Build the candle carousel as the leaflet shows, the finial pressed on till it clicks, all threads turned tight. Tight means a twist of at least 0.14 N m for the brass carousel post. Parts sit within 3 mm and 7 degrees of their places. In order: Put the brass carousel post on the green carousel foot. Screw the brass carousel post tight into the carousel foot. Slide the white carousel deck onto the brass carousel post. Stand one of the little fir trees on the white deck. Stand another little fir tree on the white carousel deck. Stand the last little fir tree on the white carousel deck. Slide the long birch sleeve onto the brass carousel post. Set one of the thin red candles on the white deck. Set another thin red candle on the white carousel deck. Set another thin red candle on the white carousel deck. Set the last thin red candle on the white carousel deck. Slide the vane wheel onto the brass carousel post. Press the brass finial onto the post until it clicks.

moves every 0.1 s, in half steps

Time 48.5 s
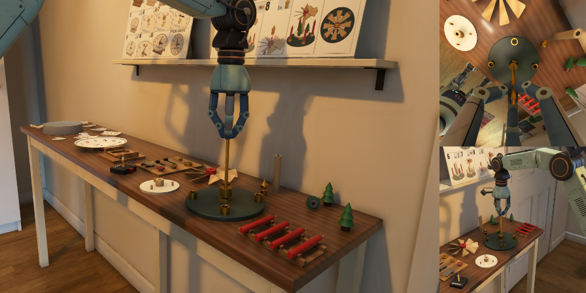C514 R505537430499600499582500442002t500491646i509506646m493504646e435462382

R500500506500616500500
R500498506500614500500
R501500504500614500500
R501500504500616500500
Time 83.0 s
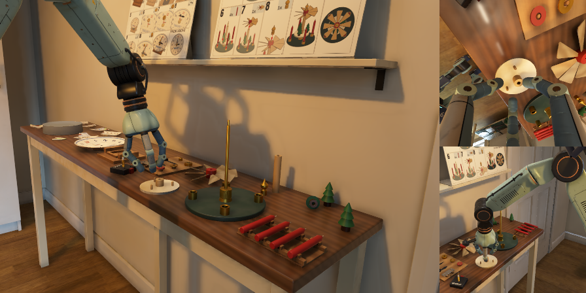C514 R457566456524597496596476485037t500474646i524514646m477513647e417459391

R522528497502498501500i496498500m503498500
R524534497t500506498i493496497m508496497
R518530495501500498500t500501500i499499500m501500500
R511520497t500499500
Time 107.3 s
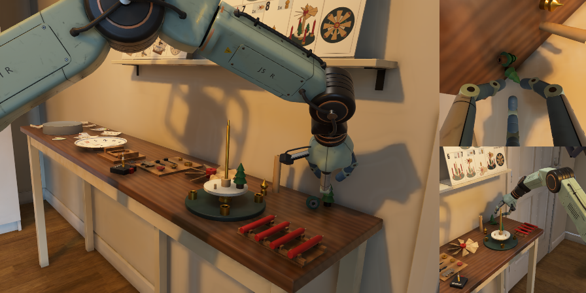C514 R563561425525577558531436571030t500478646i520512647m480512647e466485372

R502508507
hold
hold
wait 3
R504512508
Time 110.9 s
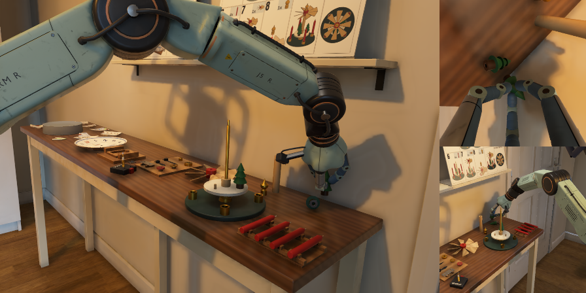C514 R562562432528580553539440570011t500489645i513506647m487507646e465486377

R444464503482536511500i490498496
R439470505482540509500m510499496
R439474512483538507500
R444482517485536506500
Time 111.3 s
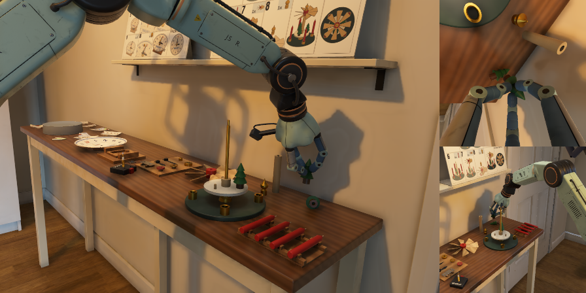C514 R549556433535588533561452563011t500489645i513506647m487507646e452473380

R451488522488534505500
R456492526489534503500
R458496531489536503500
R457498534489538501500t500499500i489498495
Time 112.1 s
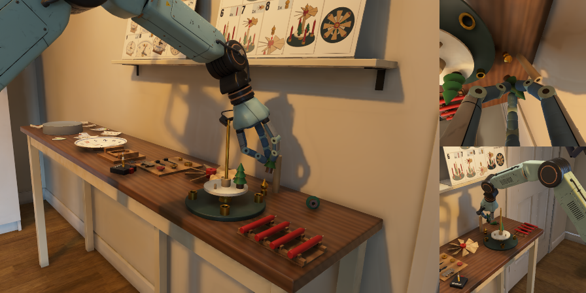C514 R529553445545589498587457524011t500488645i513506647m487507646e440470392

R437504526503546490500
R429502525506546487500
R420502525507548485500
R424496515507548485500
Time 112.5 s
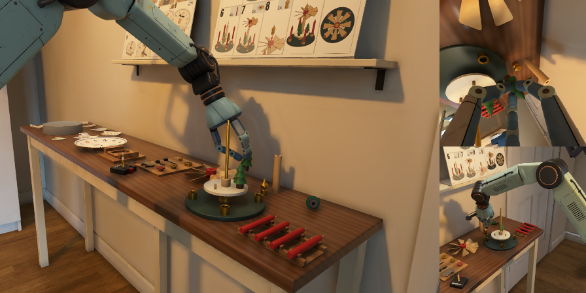C514 R514554450551585484585448491011t500488645i513506647m487507646e433469396

R433490499504544487500
R451486478502542488500
R468486462502540488500
R483494463501532490500
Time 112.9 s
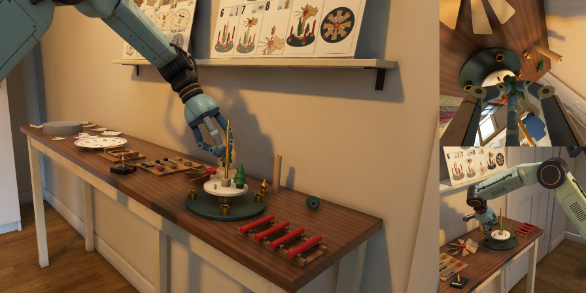C514 R503551446552580470572440465011t500488645i513506647m487507646e428467397

R492506468500522494500
R498516480499512496500
R499522491
R499518497
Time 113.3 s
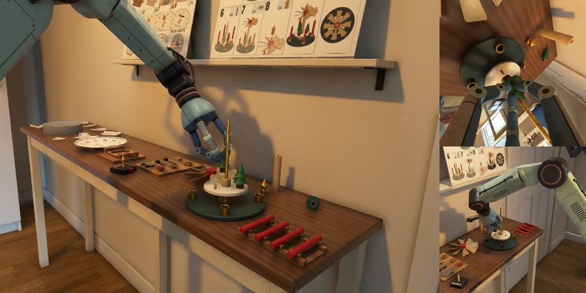C514 R501553441552578465565437457011t500488645i513506647m487507646e428467397

R500510500
hold
hold
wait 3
R500502500
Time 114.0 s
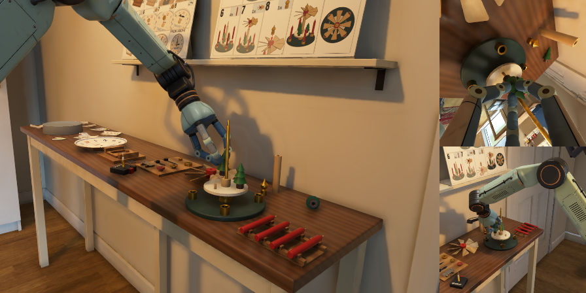C514 R501555441552578465565437457011t500488645i513506647m487507646e428467397

R497504501501500496500
R496506501500500494500
R497504501500500494500
R497506501499500496500
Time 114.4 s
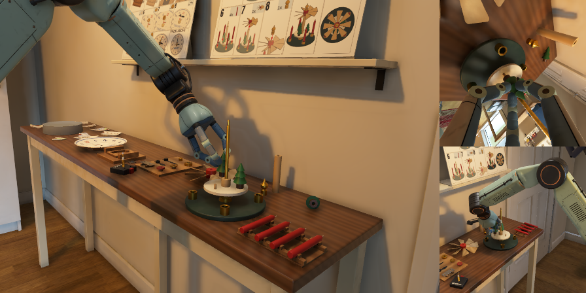C514 R501556441555576465563435457011t500488645i513506647m487507646e428467398

R500508500
R500510500
R500510500m510498495
R500510500
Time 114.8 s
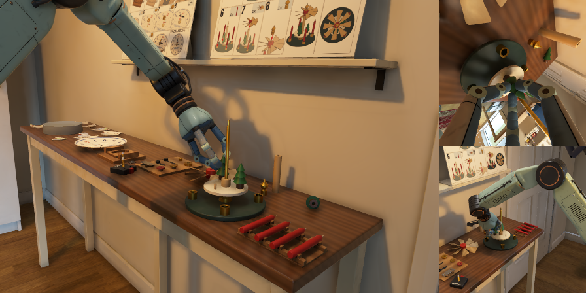C514 R501558441555576464562434457011t500488645i513506647m487507646e428468399

R500510500
R500508500m510498496
hold
Ri490499496m509499496
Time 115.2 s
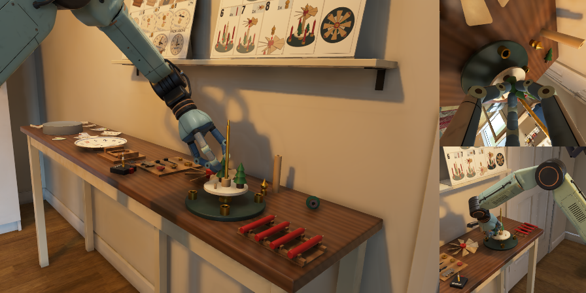C514 R501559441555576465562434457011t500488645i513506647m487507646e428468399

hold
Rm510498496
Ri495499498m505499498
Ri500499500m501500500
Rt500498500i502501500m498501500
Rt500495500i504502500m496502500
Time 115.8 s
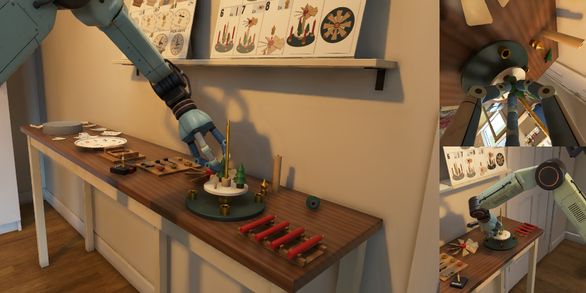C514 R501559441555576465562434457013t500488645i514506647m486507647e428468399

Rt500491501i507505500m493505500
Rt500492501i506505500
Rt500494501m497502500
Ri501501500
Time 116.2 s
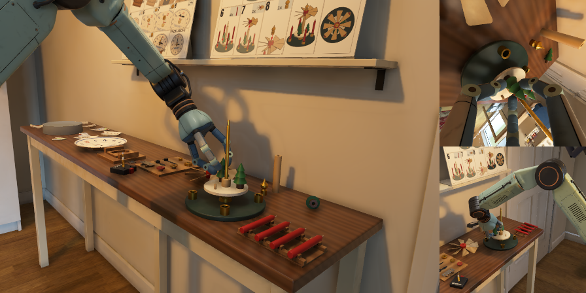C514 R501559441555576464562435457030t500478646i520512647m480511646e428468399

hold
hold
R492486504
R483470507
R477456501501500504500
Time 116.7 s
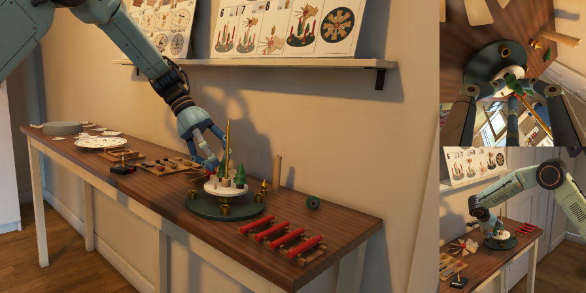C514 R499556442555576465562434458030t500477647i520511647m480511646e427467398

R473452485501498509500
R474462456504494514500
R477474429506490519500
R484480408507486523500
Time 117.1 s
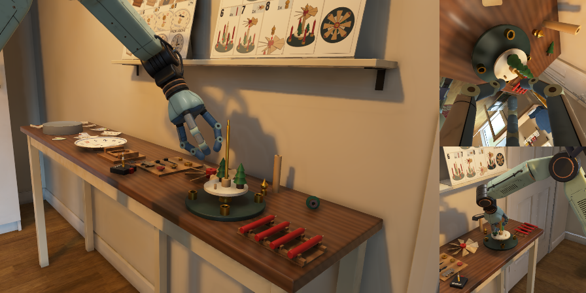C514 R493548433549582469571442459030t500477647i520511647m480511646e422458387

R496486402508484526500
R517486417512482523500
R539484437513480519500
R562482465514478515500
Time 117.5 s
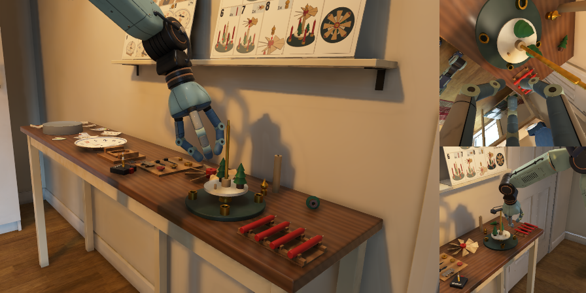C514 R496545415538591482584459466030t500477647i520511647m480511646e417451372

R580482486518474514500
R583488502522470511500
R579496509525468508500
R570506512525466506500
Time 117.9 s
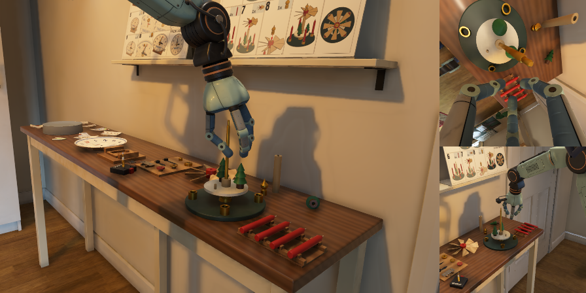C514 R513543415530595505594472479030t500477647i520511647m480511646e424453372

R563516512525464502500
R570524512524464497500
R580528513525466495500
R589532518524466497500
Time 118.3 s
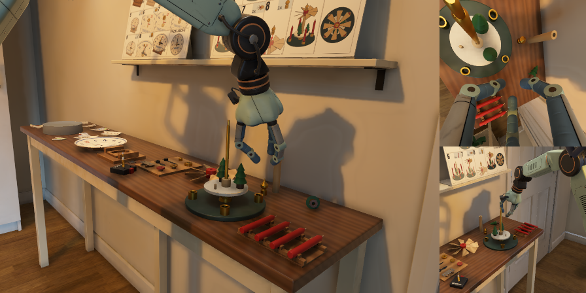C514 R528547419525592529597474500030t500477647i520511647m480511646e437459373

R596536523521468499500
R594544527519470500500
R589550529518470502500
R575558529516472501500
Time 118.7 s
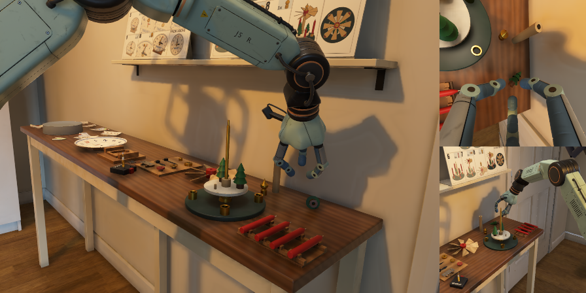C514 R549556425515587547595474518030t500477647i520511647m480511646e459477374

R556562527515476501500
R530548524510486501500
R513532519504494499500
R502516513
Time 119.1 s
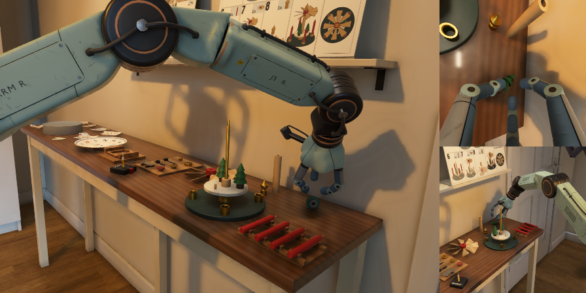C514 R557566430508583555592473528030t500477647i520511647m480511646e470493375

R500510506
R499504502
hold
hold
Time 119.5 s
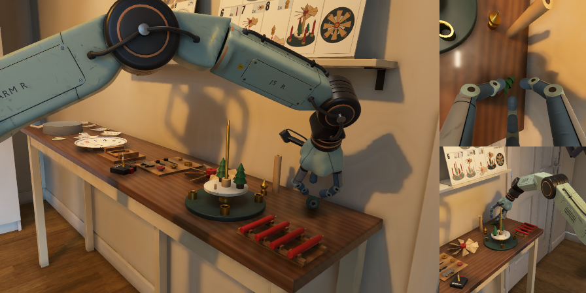C514 R557567431508583555592473528030t500477647i520511647m480511646e471494376

hold
hold
R500510506
R502520513500502500500
R503528518
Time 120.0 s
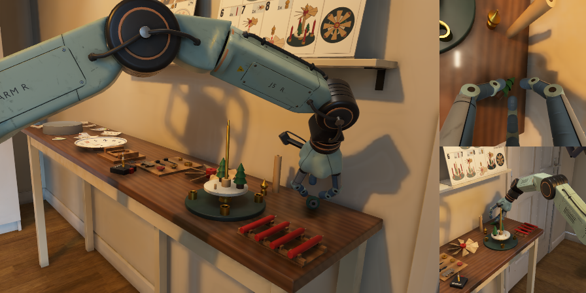C514 R557569432509583555592473527030t500477647i520511647m480511646e471495376

R502532520501502503500
R503526518
R503516511
R501508504m501500500
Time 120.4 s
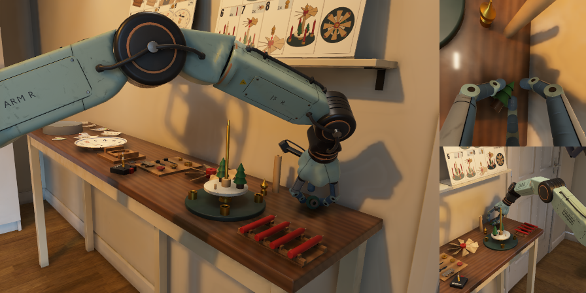C514 R557575436508583555593474526030t500477647i520511647m480511646e473499378

R499502502
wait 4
R500502500
R500504500
R500506500
R500500500
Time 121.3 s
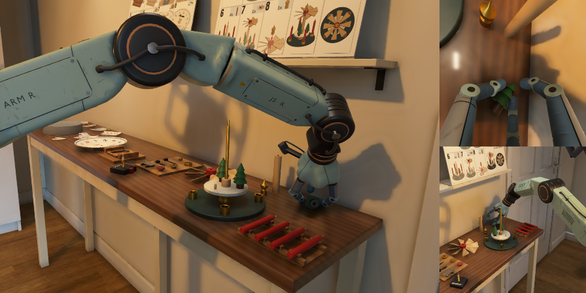C514 R557575436508583555593473526029t500478646i520511647m481512646e473499378

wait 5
R500502500
R500504500
hold
hold
Rt500505502m504497501
R502504501
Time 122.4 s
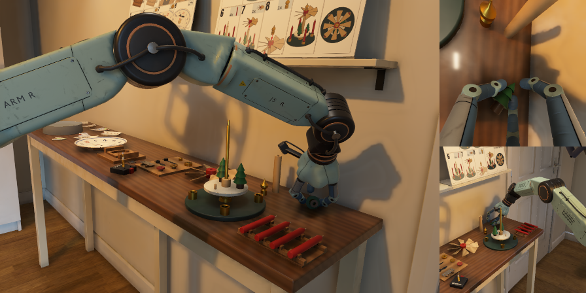C514 R557575436508583555593474526026t500481647i520511647m482510647e473499378

Rt500504501
hold
Rt500499500m500499500
hold
Rm499500501
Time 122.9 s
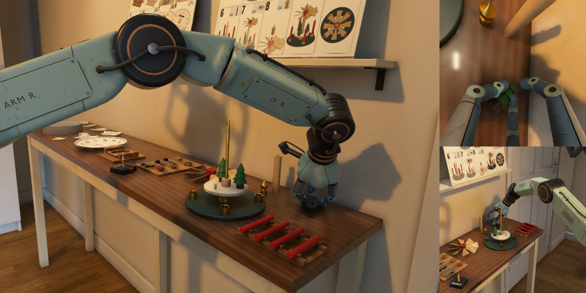C514 R557575436508583555593474526023t500483647i520511647m484509647e473499378

Rt500498501
Rm498501501
R500504500
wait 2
R500502500
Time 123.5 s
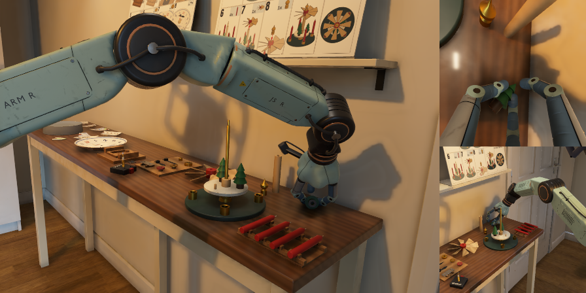C514 R557575436508583555593473526023t500483648i520511647m485509648e473499378

hold
Rt500499501
Rt500501501
Rt500502501
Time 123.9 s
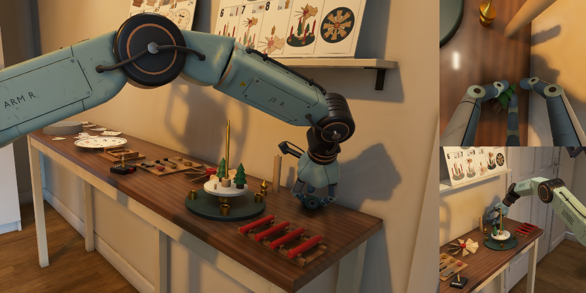C514 R557575436508583555593473526023t500483648i520511647m484510648e473499378

hold
hold
R502502501t500499500m499499500
R502500501
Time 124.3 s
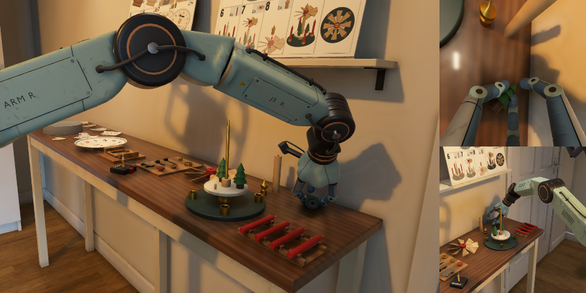C514 R557575436508583555593474526023t500484649i520511647m484510648e473499378

hold
hold
Rt500509498m504497499
Rm504497500
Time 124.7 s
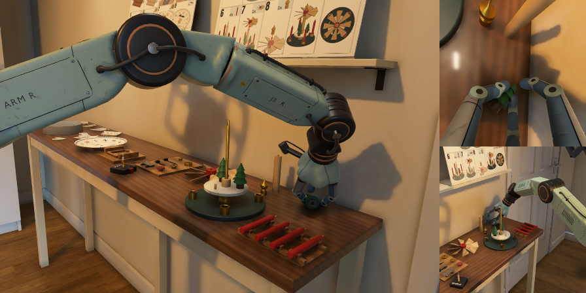C514 R558575436508583555593473526021t500487648i520511647m484510648e473499378

Rt500509498
Rt500510497
Rt500512495
Rt500512494
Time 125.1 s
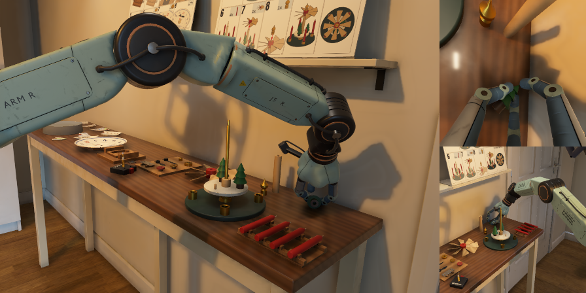C514 R557575436508583555593473526018t500493647i520511647m484514650e473499378

Rt500510494
Rt500507494
Rt500504496
hold
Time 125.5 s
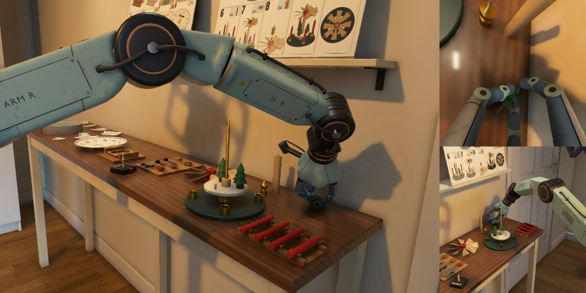C514 R557575436508583555593473526018t500495644i520511647m483515650e473499378

Rt500496503
Rt500496503
R500500500t500497503
R497484501t500498502
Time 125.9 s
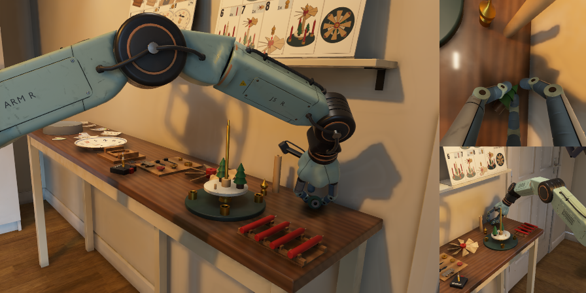C514 R557575436508583555593474526020t500488649i520511647m484512650e473499378

R493464502499500497500t500502500
R479442508497502495500t500506497
R460428512497502495500t500511494
R441422519497502495500t500511493
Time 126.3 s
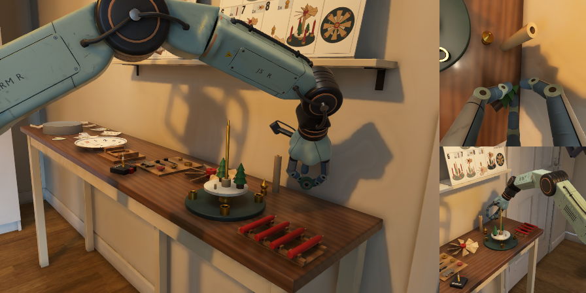C514 R551562438512583554592470525019t500492647i520511647m483512650e466489378

R430424528498504493500t500510493
R423436542498506493500
R421450554500504494500
R422464565502504494500
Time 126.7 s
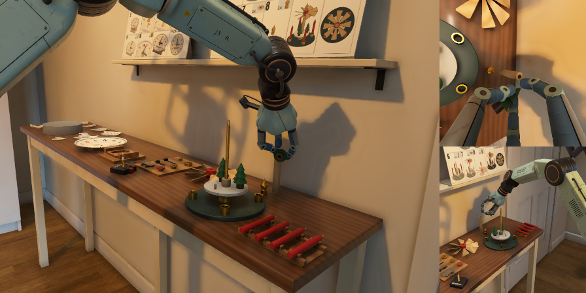C514 R535549448519583553591465522018t500497643i520511647m480514651e450472380

R422476571503504497500
R417492568506504500500
R414508558506504500500
R409526540506504500500
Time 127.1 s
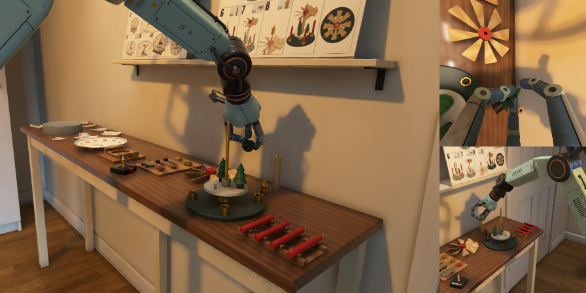C514 R516548462522580556591463517018t500497643i520511647m480514651e438464383

R405540520
R406548499501500504500
R407550489
R406548486498496506500
